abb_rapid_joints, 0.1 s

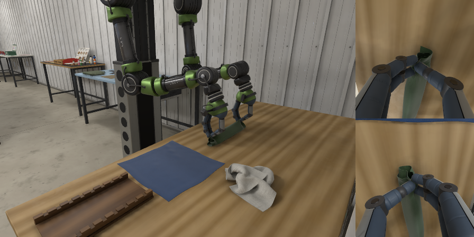R joints -17 4 101 -9 -77 -163, 495 -101 907, -18 0 -98, -98 0 18, 0, tips 0 -7 143, 12 4 146, -12 4 146. L joints -13 2 103 -8 -77 -163, 495 137 907, -18 -1 -98, 98 7 -18, 0, tips 0 8 144, 12 -4 146, -12 -5 146. Torso joints 718. Base. Camera 980 -808 1279, -65 68 -34, 73 69 -1
T_ROB_R: MoveAbsJ [-17.3,3.7,101.3,-8.7,-76.6,-162.8], vmax, fine, tool0;
T_ROB_R: g_MoveTo 0.0;
T_ROB_R: Set_thumb [0.0,-7.5,142.6];
T_ROB_R: Set_index [11.5,3.6,146.2];
T_ROB_R: Set_middle [-11.5,3.9,146.3];
T_ROB_L: MoveAbsJ [-12.6,2.3,102.9,-8.5,-76.6,-163.4], vmax, fine, tool0;
T_ROB_L: g_MoveTo 0.0;
T_ROB_L: Set_thumb [0.0,7.7,143.6];
T_ROB_L: Set_index [11.5,-3.7,146.5];
T_ROB_L: Set_middle [-11.5,-5.2,146.2];
Set_torso [717.9];
Set_base [0.0,0.0,0.0];

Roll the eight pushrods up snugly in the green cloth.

T_ROB_R: MoveAbsJ [-16.7,6.3,98.9,-7.9,-78.7,-163.6], vmax, fine, tool0;
T_ROB_R: Set_thumb [0.0,12.4,131.0];
T_ROB_R: Set_index [11.5,-15.7,135.7];
T_ROB_R: Set_middle [-11.5,-16.1,134.9];
T_ROB_L: MoveAbsJ [-11.9,4.9,100.6,-7.5,-78.8,-164.3], vmax, fine, tool0;
T_ROB_L: Set_thumb [0.0,-14.8,130.4];
T_ROB_L: Set_index [11.5,16.2,135.0];
T_ROB_L: Set_middle [-11.5,14.3,135.4];
Set_base [0.0,0.1,0.0];
